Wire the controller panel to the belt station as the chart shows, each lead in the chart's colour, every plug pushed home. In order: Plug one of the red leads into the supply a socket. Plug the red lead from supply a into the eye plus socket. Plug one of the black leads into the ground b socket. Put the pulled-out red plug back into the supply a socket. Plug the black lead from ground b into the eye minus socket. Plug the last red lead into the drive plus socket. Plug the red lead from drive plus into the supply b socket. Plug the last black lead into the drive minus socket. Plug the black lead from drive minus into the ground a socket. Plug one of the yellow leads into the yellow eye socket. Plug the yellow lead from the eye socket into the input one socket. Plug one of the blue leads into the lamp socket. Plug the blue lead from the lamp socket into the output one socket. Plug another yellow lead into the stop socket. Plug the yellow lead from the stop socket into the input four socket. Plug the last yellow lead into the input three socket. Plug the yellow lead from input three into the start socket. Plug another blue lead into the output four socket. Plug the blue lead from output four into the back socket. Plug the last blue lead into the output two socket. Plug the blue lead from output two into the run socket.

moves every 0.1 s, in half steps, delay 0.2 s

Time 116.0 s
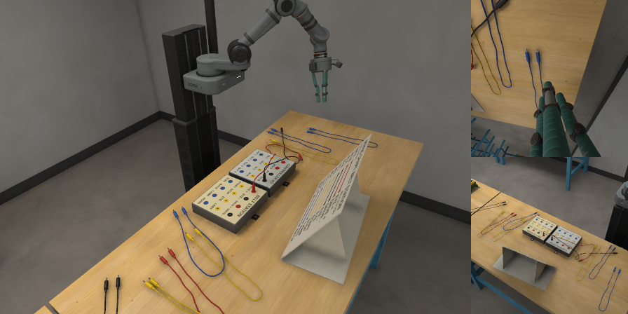C534 R600671624505594465485535592024e552562644

hold
hold
hold
hold
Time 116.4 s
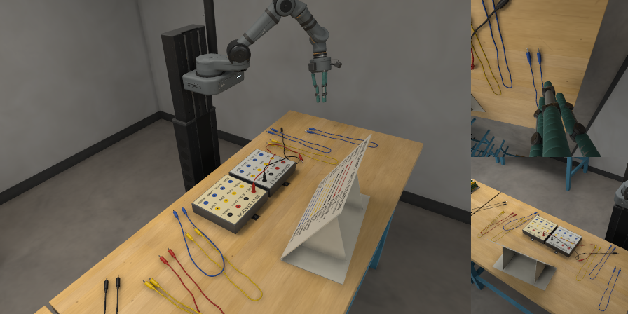C534 R599670624506594466485535592024e551562644

hold
hold
R499496502
hold
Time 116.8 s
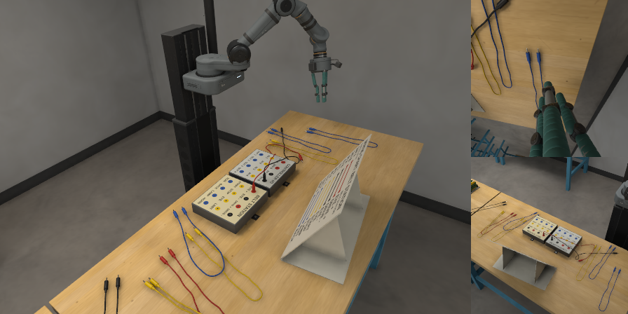C534 R600670624506594465485535592024e551562644

hold
hold
R500500500
hold
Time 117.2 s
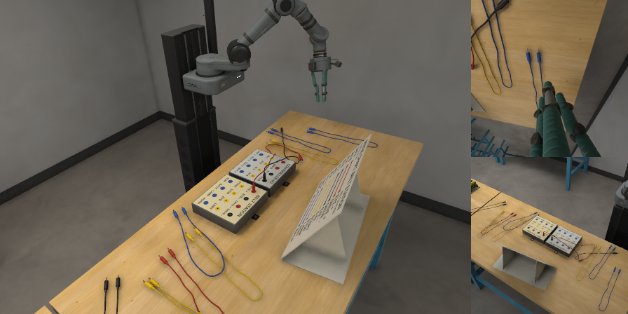C534 R599670624506594465485535592024e551562644

hold
R499500497
R501500491499504497500
R502500482499510494500
R501498472500514493500
R503498462499518490500
